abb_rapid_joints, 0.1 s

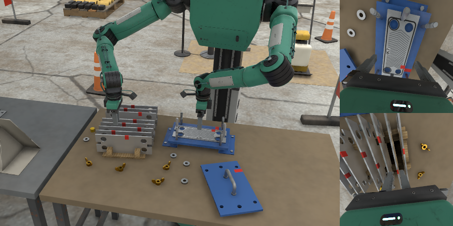R joints 36 56 -54 99 62 -83 -69, 529 -376 1019, -1 0 -100, 97 25 -1, 22. L joints 74 6 -124 111 59 -65 36, 322 -31 973, 0 0 -100, -99 -15 0, 110. Torso joints 910. Base. Camera 1679 280 1879, -80 -28 -53, -34 94 1
T_ROB_R: MoveAbsJ [35.8,56.1,-53.7,99.0,61.5,-83.0,-69.0], vmax, fine, tool0;
T_ROB_R: g_MoveTo 22.0;
T_ROB_L: MoveAbsJ [74.0,5.7,-124.0,110.7,59.2,-64.8,35.7], vmax, fine, tool0;
T_ROB_L: g_MoveTo 110.0;
Set_torso [910.3];
Set_base [0.0,0.0,0.0];

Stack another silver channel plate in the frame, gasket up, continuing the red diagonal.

T_ROB_R: MoveAbsJ [34.9,55.5,-54.3,97.5,60.0,-80.8,-70.1], vmax, fine, tool0;
T_ROB_L: MoveAbsJ [75.9,5.9,-122.8,112.9,61.1,-66.0,36.2], vmax, fine, tool0;
Set_torso [909.1];
Set_base [-0.1,-0.2,0.0];
